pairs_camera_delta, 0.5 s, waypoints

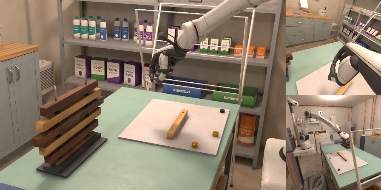R 44 -55 1488, -35 91 24, -28 -35 89, 5, tips 24 47 154, 25 84 157, 9 64 89, -14 61 79, -32 59 72. Base. Camera 664, 2 -94 -34

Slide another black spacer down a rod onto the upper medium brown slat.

position x=-156 y=-36 z=-115 rotation rx=+0.1 ry=-30.8 rz=-10.7 grip=-5 thumb thumb_x=+1 thumb_y=+7 thumb_z=-2 index index_x=+1 index_y=-7 index_z=-3 middle middle_x=+0 middle_y=+0 middle_z=+0 ring ring_x=+0 ring_y=+0 ring_z=+0 little little_x=+1 little_y=+0 little_z=+0 | base forward=+0 left=+0 turn_left=+0.0
